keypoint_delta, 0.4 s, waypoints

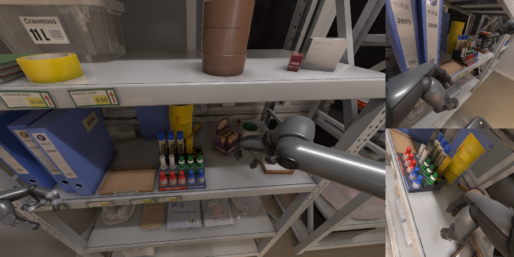R 201 420 380, 7 100 5, -61 0 79, 42, tips 17 18 123, 26 76 125, 6 76 124, -13 40 67. L -412 430 190, 66 71 -25, -36 0 -93, 35, tips 17 -21 124, 26 -72 125, 6 -73 125, -13 -40 66. Base. Camera 1535, 0 58 81, 100 0 0

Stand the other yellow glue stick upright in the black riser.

R500500500502501496497501503t500499500i500500500m500499500r500500500 L500500500502500504498500495t500500500i500500500r500499499 B508500516
